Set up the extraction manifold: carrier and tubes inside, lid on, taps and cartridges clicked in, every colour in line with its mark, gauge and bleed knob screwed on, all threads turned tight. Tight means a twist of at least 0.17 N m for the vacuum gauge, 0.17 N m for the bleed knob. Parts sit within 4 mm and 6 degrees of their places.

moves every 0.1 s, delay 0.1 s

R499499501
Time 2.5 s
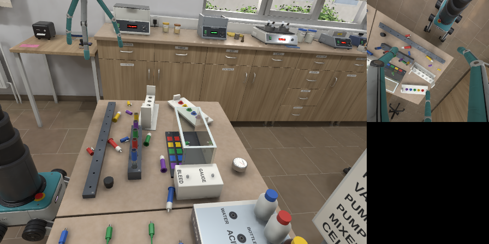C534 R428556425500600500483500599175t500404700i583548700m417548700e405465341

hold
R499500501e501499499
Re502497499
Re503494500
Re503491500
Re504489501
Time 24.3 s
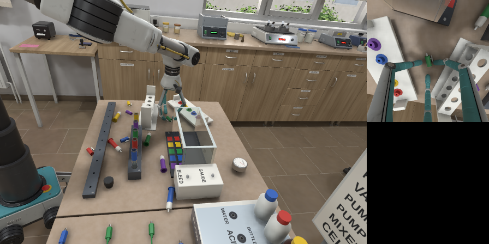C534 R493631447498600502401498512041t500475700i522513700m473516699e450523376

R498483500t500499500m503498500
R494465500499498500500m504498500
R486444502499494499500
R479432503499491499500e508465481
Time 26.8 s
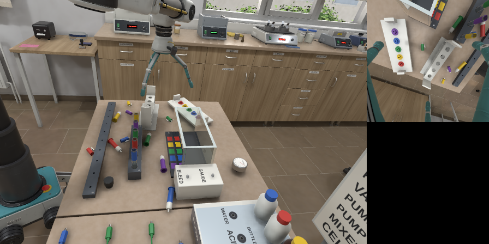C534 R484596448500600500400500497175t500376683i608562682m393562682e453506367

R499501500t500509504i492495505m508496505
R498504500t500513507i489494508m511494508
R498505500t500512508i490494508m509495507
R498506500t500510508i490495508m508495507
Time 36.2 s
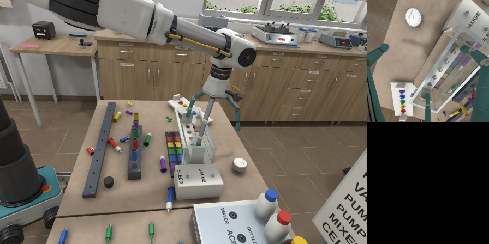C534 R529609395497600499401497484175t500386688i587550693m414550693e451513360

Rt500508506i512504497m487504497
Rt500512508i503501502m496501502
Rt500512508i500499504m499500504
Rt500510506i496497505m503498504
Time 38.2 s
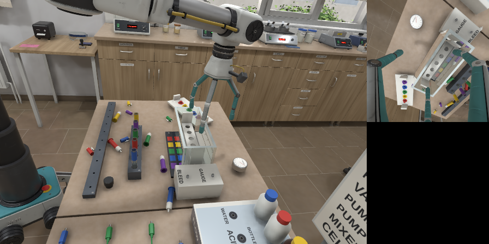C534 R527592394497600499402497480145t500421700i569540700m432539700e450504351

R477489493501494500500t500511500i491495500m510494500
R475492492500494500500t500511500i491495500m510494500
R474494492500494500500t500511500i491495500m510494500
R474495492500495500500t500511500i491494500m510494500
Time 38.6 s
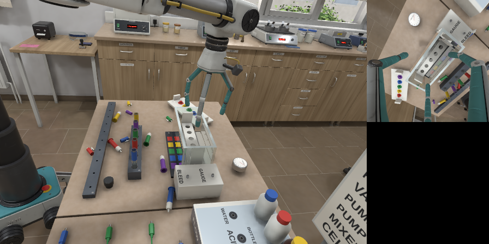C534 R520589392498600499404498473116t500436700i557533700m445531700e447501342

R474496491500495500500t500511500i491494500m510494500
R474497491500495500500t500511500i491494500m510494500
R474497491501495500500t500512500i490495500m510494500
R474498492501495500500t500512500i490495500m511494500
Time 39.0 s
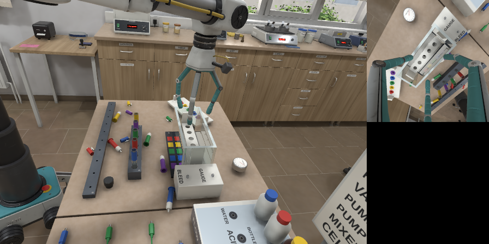C534 R512588389498600499406498467087t500451700i546526700m458524700e444500333

R474498492500495501500t500512500i490494500m511494500
R474498492500495501500t500512500i490494500m511494500
R474498491500496500500t500512500i489494500m511494500
R474499491500496500500t500513500i489494500m511494500
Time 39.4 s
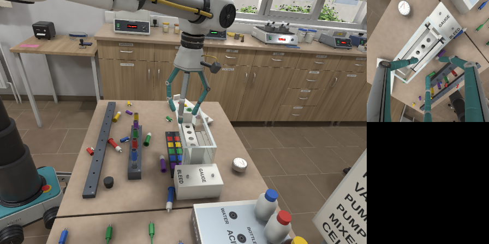C534 R504588387498600499408498462057t500467700i533519700m472516700e440499326

R473499491500495500500t500506500i489493500m505497500
R474499491500495500500t500506500i495497500m505497500
R474498492500495500500i495497500
R474498492500495500500t500506498i493496498m507496498
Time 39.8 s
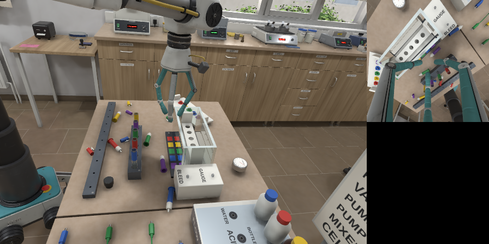C534 R496588383499600499410499457034t500477700i522513700m480511700e435498319

R474499492500495500500t500501500i497498500m501500500
R474500492500495500500t500499500m499501500
R474500491500495500500
R474500491500495500500
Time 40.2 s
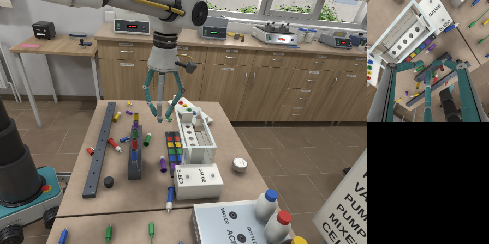C534 R487588381499600499412499452029t500479699i518510700m482510699e431497314

R474501491500495500500
R475503491500495500500
R475505492501495500500
R476506492501494500500
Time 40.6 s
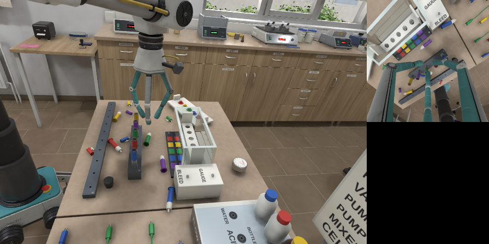C534 R479589378500600499415499447030t500479699i519511700m482511699e426496309

R478510493500494500500
R482514495500494500500
R487517497500494500500
R491518498500495500500
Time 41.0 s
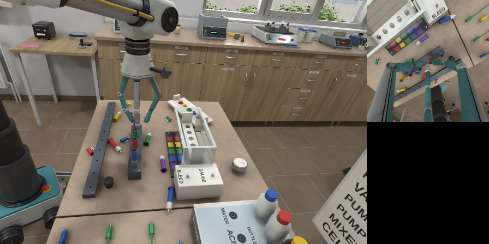C534 R473593376500600500419500441030t500479699i519511700m482511699e423495306

R494515498
R496510499500498500500
R497506500500498500500
hold
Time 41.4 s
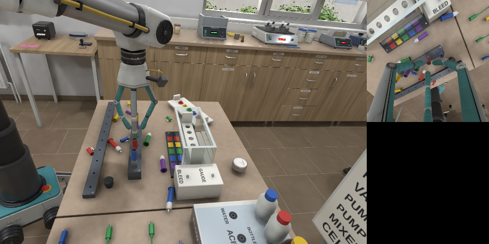C534 R471599375500600500422500438030t500479699i519511700m482511699e423496306

hold
hold
hold
R498503500
R498509500
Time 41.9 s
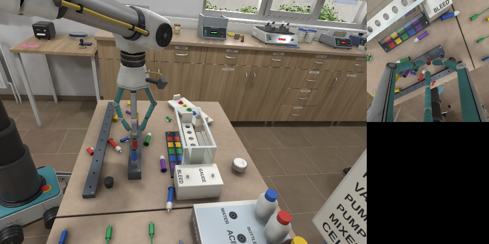C534 R471599375500600500422500437030t500479699i519511700m482511699e423496307

R498516500
R499520500
R498519500
R498515500
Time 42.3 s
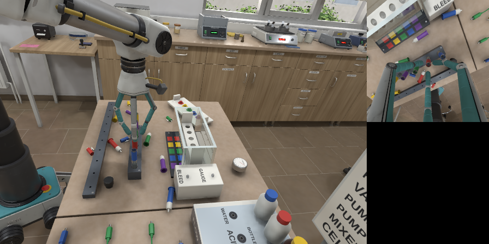C534 R471605375500600500422500437030t500479699i519511700m482511699e425497308

hold
hold
hold
Rt500502500i496498499m502499500
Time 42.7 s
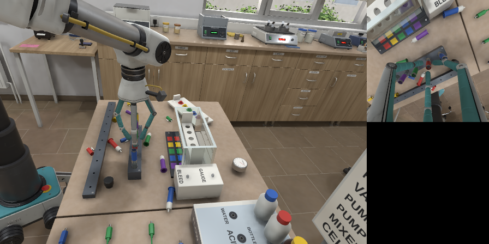C534 R471608375500600500422500437030t500479699i519511700m482511699e425498308

Rt500505500i495497499m504498500
Ri495497500
Rt500505500i496498500m504498500
Rt500505500i496498500m504497500
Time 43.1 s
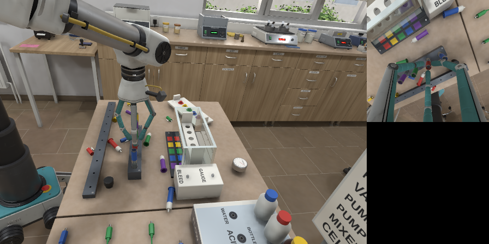C534 R471608375500600500422500437020t500483699i514508699m485509699e425498308

Rt500505500i496498500
Rt500505500i496498500m504497500
Rt500505500i500501500m500501500
Rt500502499i496498498m504498498
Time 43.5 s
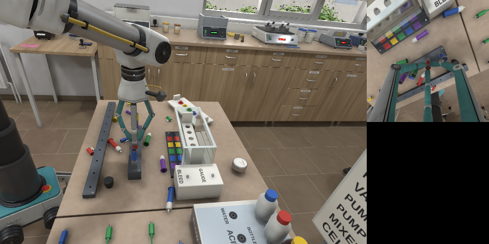C534 R471608375500600500422500437013t500489700i511506700m488507700e425498308

Rt500505497i490494496m510494496
Rt500508496i485490494m515490494
Rt500510496m515492494
Ri486493495m514493495
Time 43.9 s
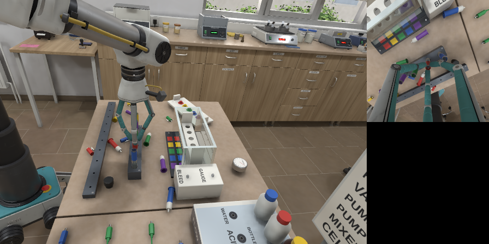C534 R471608375500600500422500437010t500489699i510505699m488506699e425498308

Rm514494495
Rt500509497
Ri486493494
hold
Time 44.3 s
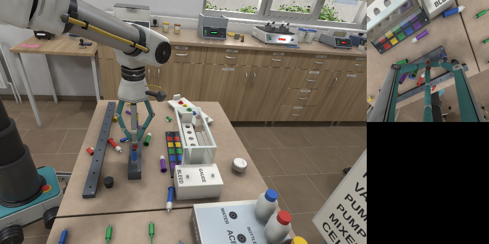C534 R471608375500600500422500437010t500490698i510506699m489506699e425498308

R498494501
R498487501
R499471500
R499456500
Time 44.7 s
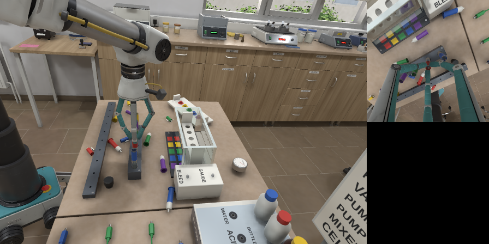C534 R471606375500600500422500437010t500490698i510505699m489506699e425498308

R498447500
R498446501
R498453501
R499462501
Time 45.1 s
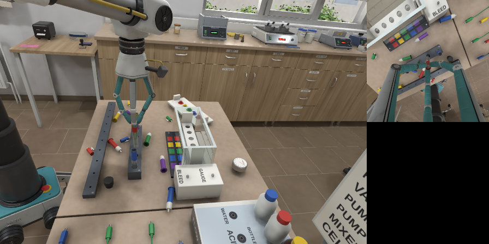C534 R471588375500600500422500437010t500490698i510505699m489506699e421494304

R498476500
R498487500
hold
R499497501
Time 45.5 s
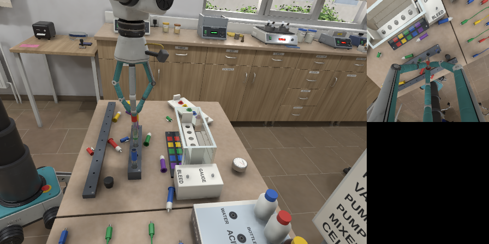C534 R471582375500600500422500437010t500490698i510505699m489506699e420493304

Ri485494494m515494494
hold
hold
R505490506
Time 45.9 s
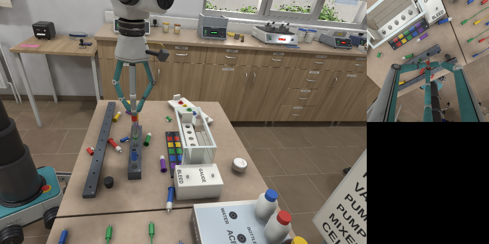C534 R471582375500600500422500437010t500490698i510506699m489506699e420493304

R513481513
R525470524
R536465533e531503530
R544469542e538503541
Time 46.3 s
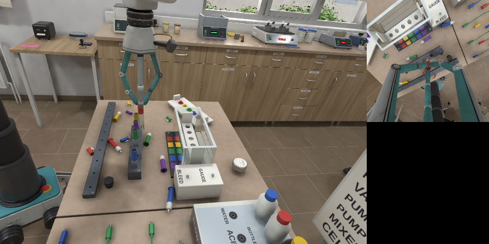C534 R479574381500600500422500437010t500490698i510506699m489507699e427495310

R550478547e541501549
R552489549t500508498
R554496550
R553505549
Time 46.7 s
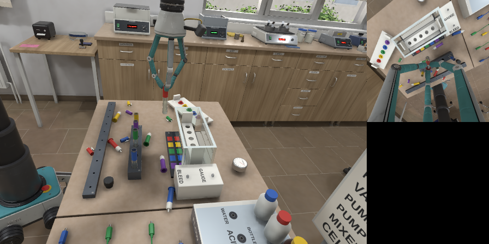C534 R496569397499600500422499437010t500490699i510506699m489507699e441495328

R550514546
R538528536
R525539524
R513543512
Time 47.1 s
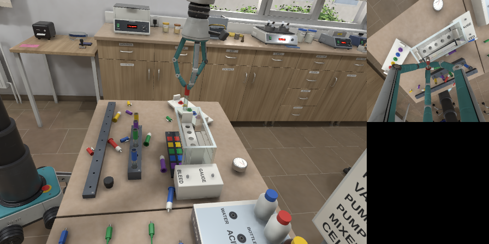C534 R511577410499600499422498437010t500490699i510506699m489507699e449499346

R505541504
R501532501
R498523500
R498513500
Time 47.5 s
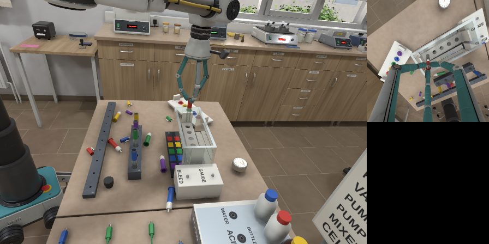C534 R513589411499600499422499437010t500490699i510506699m489507699e450504349

R498506500
hold
hold
hold
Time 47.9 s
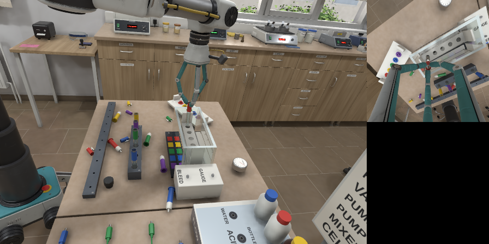C534 R513591411500600500422500437010t500490699i510506699m489507699e450504349

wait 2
R499500500
R500502500
R499504500
R499505501
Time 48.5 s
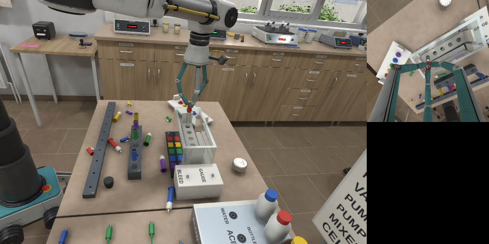C534 R513592411500600500422500437010t500490699i510506699m489507699e450505349

R498505501
R498505500
R498505500
R499506500t500507497i485494494m516495494
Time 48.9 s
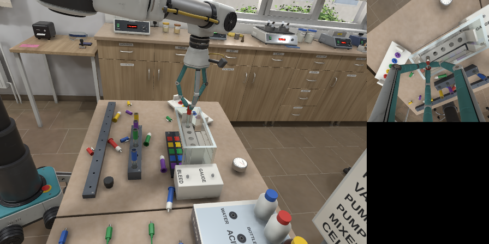C534 R513595411500600500422500437010t500490699i510506699m489507699e450506349

R499506501
R499506501
R499506501
R499506500
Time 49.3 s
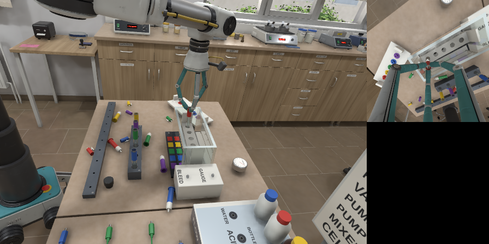C534 R513597411500600500422500437010t500490698i510506699m489507699e450507350

R499506500
R498505501
R498505501
R498505500
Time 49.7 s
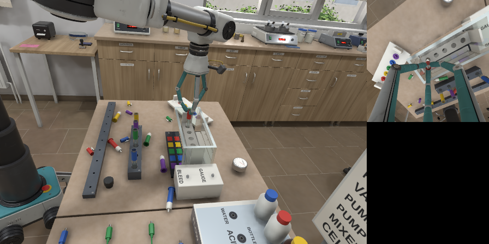C534 R514600411500600500422500437010t500490698i510506699m489507699e450508351

R498506500
R498506500
R498506500t500507498i484495494m515493494
R499506500
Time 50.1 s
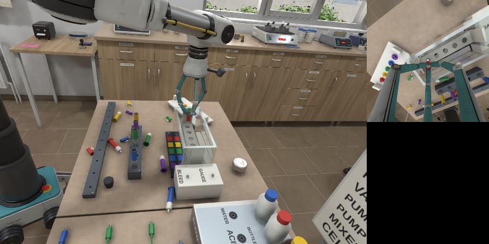C534 R513602411500600500422500437010t500490698i510506699m489507699e450509351

R499506500
R498506500
R498505500
R498505500
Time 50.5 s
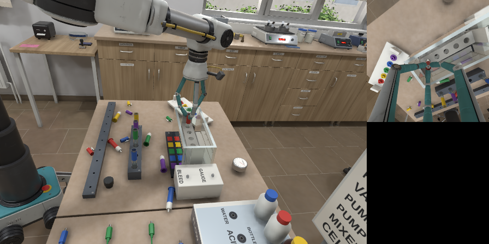C534 R513605411500600500422500437010t500490698i510507699m489507699e450510352

R498504500
hold
hold
hold
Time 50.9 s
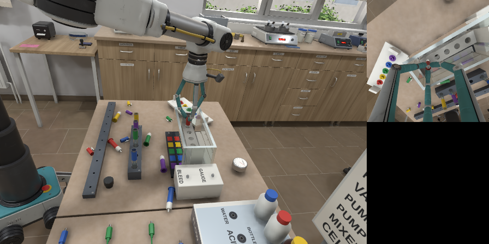C534 R513606411500600500422500437011t500490699i510507699m488507699e450510352

Rt500504499i490496496m511496496
Rt500501499i498499499m503499499
Rt500499500i501500500m499500500
Rt500499500i501501500m499501500
Rt500498500i501501500m498501500
Rt500497500i502501500m498501500
hold
Rt500497500i502501500m500501500
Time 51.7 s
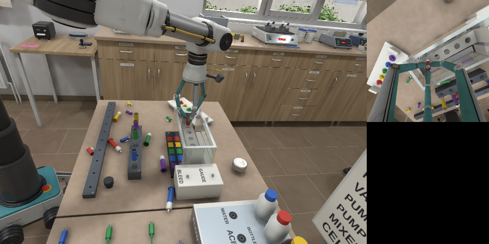C534 R513606411500600500422500437018t500486698i513508699m485508699e450510352

R499495501t500498501m501500500
R499486501t500498501i501500500
R495476501t500494501i504502500m496502500
R482468500i505502500
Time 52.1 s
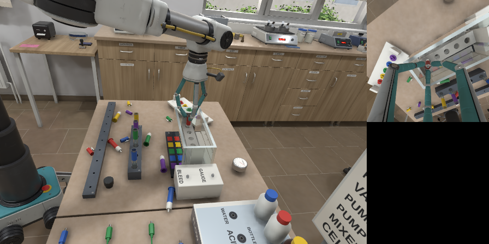C534 R513603411500600500422500437022t500483699i515509699m485509699e450509351

R465467500i504502500e494483473
R444476500
R429487500
R419496501
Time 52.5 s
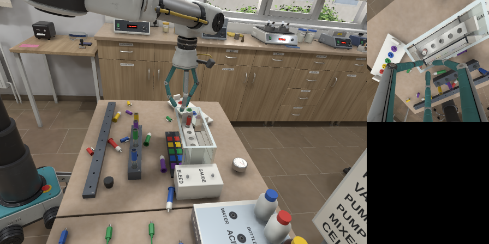C534 R498595411501600500422500437030t500479700i519511699m482511699e447504340

R418499501
R423502501
R434505500
R451510501
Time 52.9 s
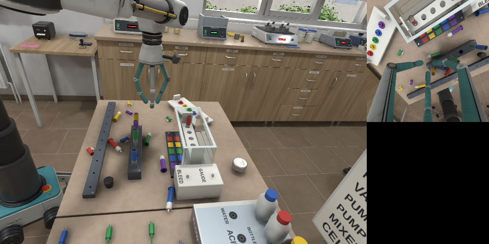C534 R473596412501600500422501437030t500479700i519511699m482511699e442503331

R468512501
R483510501
hold
R496501500
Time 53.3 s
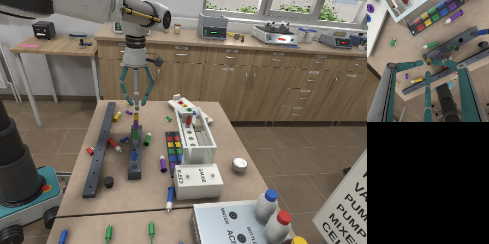C534 R466599412500600500422500437030t500479700i519511699m482511699e441504330

hold
R498499500
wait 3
R499503500
R499508500
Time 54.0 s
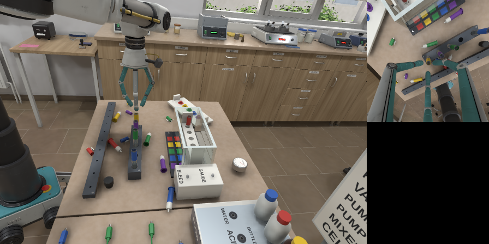C534 R465599412500600500422500437030t500479700i519511699m482511699e441504330

R498516500
R498521500
R498519500
R499514500
